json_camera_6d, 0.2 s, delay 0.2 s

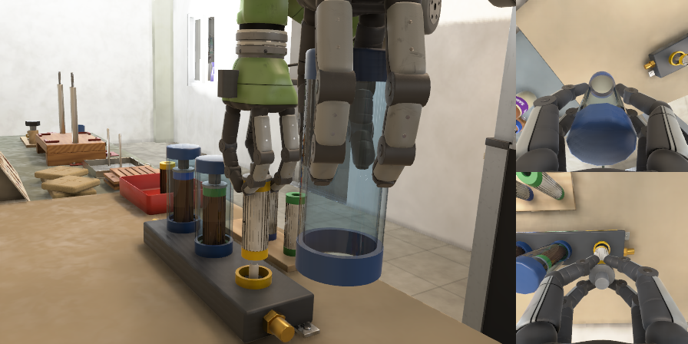R -1 13 562, -3 98 21, 53 19 -83, 5, tips 19 -11 144, 18 11 144, -18 9 144, -18 -11 144. L 55 -11 291, -3 98 21, -1 -21 98, 35, tips 19 25 145, 18 -26 145, -18 -26 145, -18 26 145. Base. Camera 300, 3 -98 -21
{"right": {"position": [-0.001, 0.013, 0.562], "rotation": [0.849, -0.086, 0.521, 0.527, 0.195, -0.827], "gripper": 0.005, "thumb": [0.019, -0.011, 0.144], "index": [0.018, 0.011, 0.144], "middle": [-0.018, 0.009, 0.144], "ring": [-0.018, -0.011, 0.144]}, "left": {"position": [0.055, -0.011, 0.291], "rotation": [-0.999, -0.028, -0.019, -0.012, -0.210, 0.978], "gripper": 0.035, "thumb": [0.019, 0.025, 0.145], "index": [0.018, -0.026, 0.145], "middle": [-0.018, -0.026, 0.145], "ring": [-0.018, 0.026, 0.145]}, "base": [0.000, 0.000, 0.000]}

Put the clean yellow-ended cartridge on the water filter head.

{"right": {"position": [-0.002, 0.033, 0.565], "rotation": [0.850, -0.086, 0.521, 0.527, 0.194, -0.828], "gripper": 0.000, "thumb": [0.018, 0.006, 0.136], "index": [0.019, -0.015, 0.129], "middle": [-0.017, -0.016, 0.129], "ring": [-0.017, 0.016, 0.128]}, "left": {"position": [0.055, -0.011, 0.291], "rotation": [-0.999, -0.028, -0.019, -0.012, -0.210, 0.978], "gripper": 0.021, "thumb": [0.017, -0.013, 0.126], "index": [0.021, 0.029, 0.105], "middle": [-0.015, 0.029, 0.106], "ring": [-0.015, -0.028, 0.107]}, "base": [0.000, 0.000, 0.000]}
